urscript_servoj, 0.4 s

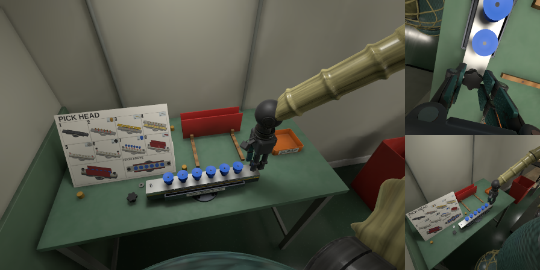R joints 155 51 -2 135 97 44 -29, 487 -395 978, 0 0 -100, 98 -20 0, 34. Torso joints 723. Base. Head -22 44. Camera 127 -31 1575, 67 -27 -70, -38 -93 0
servoj([2.7100, 0.8960, -0.0377, 2.3501, 1.6956, 0.7716, -0.5033])
rq_move(177)
set_torso([0.723])
set_base([0.000, 0.000, 0.0000])
set_head([-0.3844, 0.7684])

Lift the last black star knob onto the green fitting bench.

servoj([2.7093, 0.9471, -0.0110, 2.3481, 1.6729, 0.8281, -1.3164])
rq_move(198)
set_base([0.000, 0.000, -0.0001])
